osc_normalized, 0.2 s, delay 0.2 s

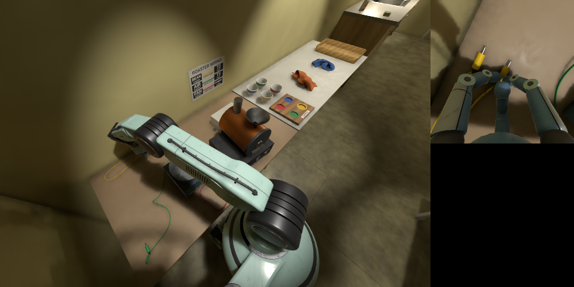R 636 121 12, 5 -24 -97, -100 -8 -3, 11, tips 0 -11 141, 0 9 143, 18 -10 95. Base. Camera 25 160 772, 42 -40 -82, -68 -73 0

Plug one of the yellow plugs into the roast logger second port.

[-0.001, 0.000, 0.059, 0.000, 0.000, 0.000, 1.00, 0.000, 0.000, 0.000, 0.000, 0.000, 0.000, 0.000, 0.000, 0.000, 0.000, 0.000, 0.000]
